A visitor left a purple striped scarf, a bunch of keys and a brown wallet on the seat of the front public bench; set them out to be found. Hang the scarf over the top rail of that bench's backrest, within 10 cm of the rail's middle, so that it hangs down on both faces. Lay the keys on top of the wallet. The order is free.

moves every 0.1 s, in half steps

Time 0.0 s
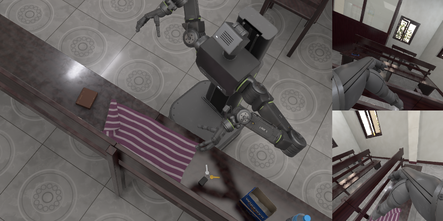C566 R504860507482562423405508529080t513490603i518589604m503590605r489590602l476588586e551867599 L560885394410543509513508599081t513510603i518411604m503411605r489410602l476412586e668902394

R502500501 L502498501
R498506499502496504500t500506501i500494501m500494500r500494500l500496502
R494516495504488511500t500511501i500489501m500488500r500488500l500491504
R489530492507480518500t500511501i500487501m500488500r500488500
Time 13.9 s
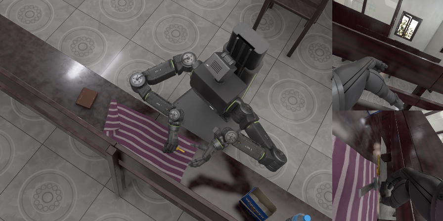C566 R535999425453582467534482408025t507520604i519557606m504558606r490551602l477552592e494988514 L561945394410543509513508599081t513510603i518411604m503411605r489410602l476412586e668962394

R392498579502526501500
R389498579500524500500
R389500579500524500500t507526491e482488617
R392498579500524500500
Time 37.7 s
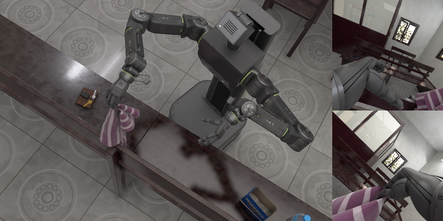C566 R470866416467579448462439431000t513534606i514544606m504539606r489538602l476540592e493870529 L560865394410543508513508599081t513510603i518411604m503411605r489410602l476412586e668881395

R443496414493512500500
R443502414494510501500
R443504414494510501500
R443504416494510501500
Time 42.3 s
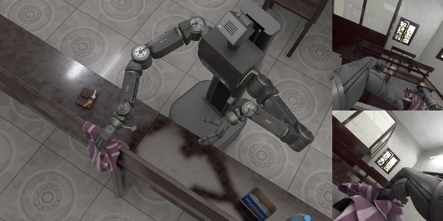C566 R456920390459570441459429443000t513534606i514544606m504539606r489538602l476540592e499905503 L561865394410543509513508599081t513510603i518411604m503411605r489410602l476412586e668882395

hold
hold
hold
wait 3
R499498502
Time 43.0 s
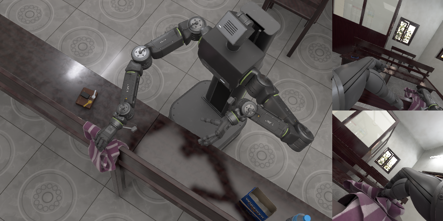C566 R456921390459570442459429443000t513534606i514544606m504539606r489538602l476540592e499906503 L561865394410543509513508599081t513510603i518411604m503411605r489410602l476412586e668882395

hold
hold
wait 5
R502494504
R502474504
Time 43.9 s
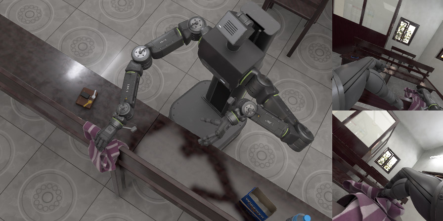C566 R456921390459570442459429443000t513534606i514544606m504539606r489538602l476540592e499906503 L561865394410543509513508599081t513510603i518411604m503411605r489410602l476412586e668882395

R501450506
R501422506501500498500
R500404507e494430501
R501392508
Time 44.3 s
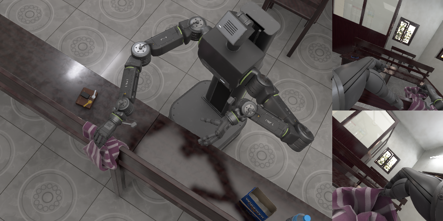C566 R456907390459571442459429442000t513534606i514544606m504539606r489538602l476540592e498898503 L561865394410543509513508599081t513510603i518411604m503411605r489410602l476412586e668882395

R502392511
R503394512
R502396514
R503398515
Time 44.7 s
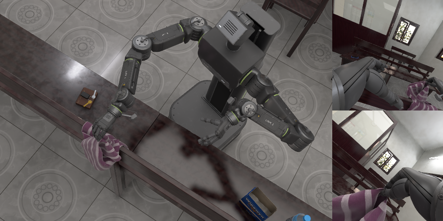C566 R456889392459571442459430442000t513534606i514544606m504539606r489538602l476540592e498887504 L561865394410543509513508599081t513510603i518411604m503411605r489410602l476412586e668881395

R505400516503500500500
R507402518e514440501
R507404520e514442501
R509406522e514448501
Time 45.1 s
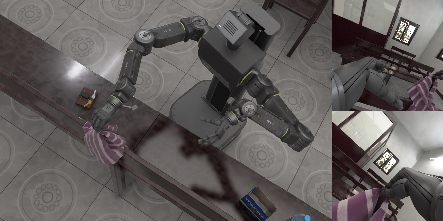C566 R457871395459572443459430441000t513534606i514544606m504539606r489538602l476540592e500876505 L561865394410543509513508599081t513510603i518411604m503411605r489410602l476412586e668881395

R509412522e516456499
R508426519500502500500
R506442515
R504464511
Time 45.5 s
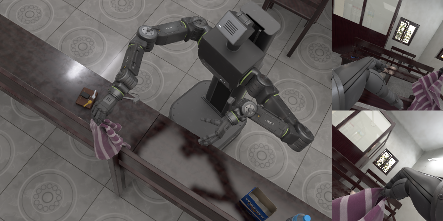C566 R458859397459572444458431441000t513534606i514544606m504539606r489538602l476540592e502869505 L561865394410543509513508599081t513510603i518411604m503411605r489410602l476412586e668882395

R502484507500500500500
hold
hold
hold
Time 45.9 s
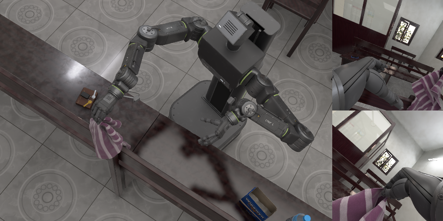C566 R458858397459572444458431441000t513534606i514544606m504539606r489538602l476540592e503868505 L560865394410543509513508599081t513510603i518411604m503411605r489410602l476412586e668882395

hold
hold
hold
hold
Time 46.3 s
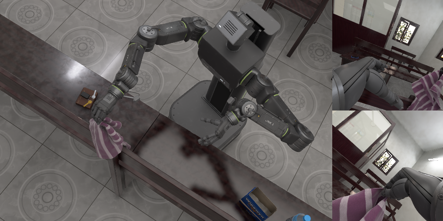C566 R458858397459572444458431441000t513534606i514544606m504539606r489538602l476540592e503868505 L561865394410543509513508599081t513510603i518411604m503411605r489410602l476412586e668882395

hold
hold
hold
hold
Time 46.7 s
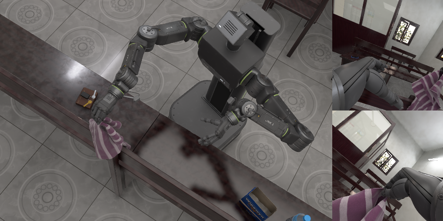C566 R458858397459572444458431441000t513534606i514544606m504539606r489538602l476540592e503868505 L561865394410543509513508599081t513510603i518411604m503411605r489410602l476412586e668882395

hold
hold
R508514513
R515530524
R517544531
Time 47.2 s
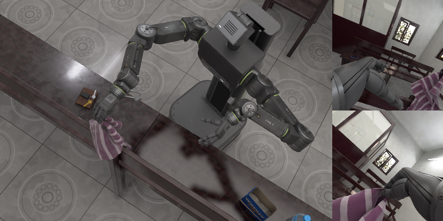C566 R460861399459572444458431442000t513534606i514544606m504539606r489538602l476540592e501869507 L561865394410543509513508599081t513510603i518411604m503411605r489410602l476412586e668882395

R517550528
R514554521
R511554516
R507556510e485526516
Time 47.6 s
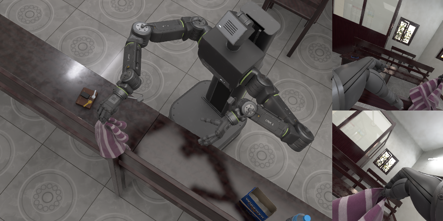C566 R462871403459572444458430442000t513534606i514544606m504539606r489538602l476540592e496874514 L561865394410543509513508599081t513510603i518411604m503411605r489410602l476412586e668882395

R505556506e489524512
R502552504
R503544502
R502528501
